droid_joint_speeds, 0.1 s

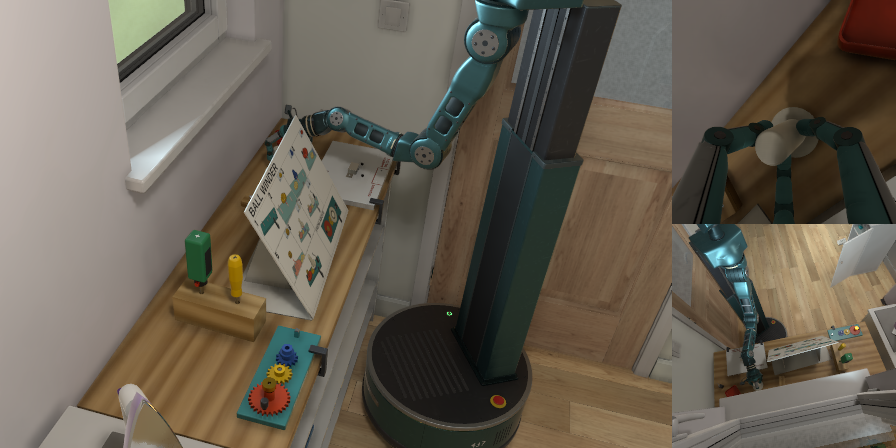R joints 43 11 87 31 -34 136, 498 -335 846, 39 -31 -87, -85 24 -47, 33, tips 0 -23 152, 22 13 152, -22 13 152. Torso joints 704. Base. Camera 852 1360 1927, -24 -76 -60, -96 26 6

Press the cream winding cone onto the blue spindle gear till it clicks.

[0.00, 0.00, 0.00, 0.00, 0.00, 0.00, 0.87, 0.000, 0.000, 0.000, 0.000, 0.000, 0.000, 0.000, 0.000, 0.000, 0.000, 0.000, 0.000, 0.00]
